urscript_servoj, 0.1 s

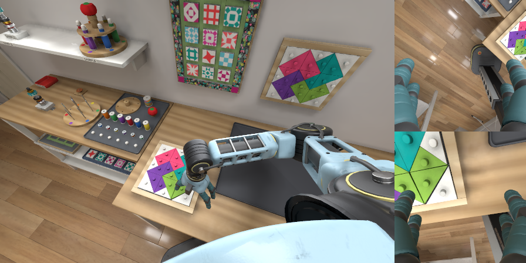R joints 46 41 -79 127 -123 90 41, 291 -82 108, -7 7 -99, -76 -64 1, 112, tips 19 -65 132, 19 64 131, -19 64 132, -19 -64 132. L joints 149 46 -131 64 -58 112 -80, 472 392 552, 0 0 -100, 0 -100 0, 112, tips 19 66 131, 19 -66 131, -19 -66 131, -19 66 131. Torso joints 812. Base. Head -21 52. Camera 124 -26 685, 57 -22 -79, -36 -93 0
servoj([0.8010, 0.7224, -1.3828, 2.2118, -2.1459, 1.5674, 0.7156]) # right
rq_move(0) # right
set_thumb([0.019, -0.065, 0.132]) # right
set_index([0.019, 0.064, 0.131]) # right
set_middle([-0.019, 0.064, 0.132]) # right
set_ring([-0.019, -0.064, 0.132]) # right
servoj([2.6007, 0.7969, -2.2868, 1.1252, -1.0184, 1.9507, -1.3898]) # left
rq_move(0) # left
set_thumb([0.019, 0.066, 0.131]) # left
set_index([0.019, -0.066, 0.131]) # left
set_middle([-0.019, -0.066, 0.131]) # left
set_ring([-0.019, 0.066, 0.131]) # left
set_torso([0.812])
set_base([0.000, 0.000, 0.0000])
set_head([-0.3684, 0.9083])

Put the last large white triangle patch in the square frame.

servoj([0.8050, 0.9522, -1.3224, 2.3503, -2.0617, 1.5475, 0.6365]) # right
set_thumb([0.019, -0.066, 0.132]) # right
set_index([0.019, 0.066, 0.131]) # right
set_middle([-0.019, 0.066, 0.131]) # right
set_ring([-0.019, -0.066, 0.131]) # right
set_base([0.000, 0.000, -0.0002])
